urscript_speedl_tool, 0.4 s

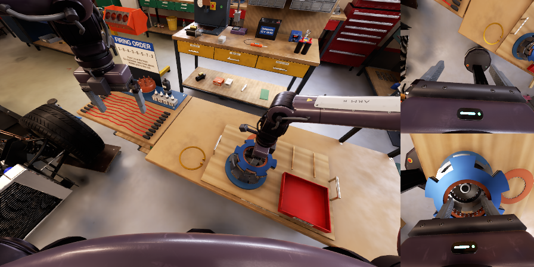R 236 560 313, 0 100 0, 42 1 91, 67. L -228 290 325, 0 100 0, 100 0 -3, 110. Base. Camera 695, 0 78 62, 100 0 0

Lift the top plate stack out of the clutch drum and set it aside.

speedl(in_tool([-0.165, 0.109, -0.004, 0.00, 0.00, 0.00]), a=5) # right
rq_move(86) # right
speedl(in_tool([0.001, 0.002, 0.000, 0.01, 0.00, 0.00]), a=5) # left
rq_move(0) # left
set_base([0.000, 0.000, 0.000])
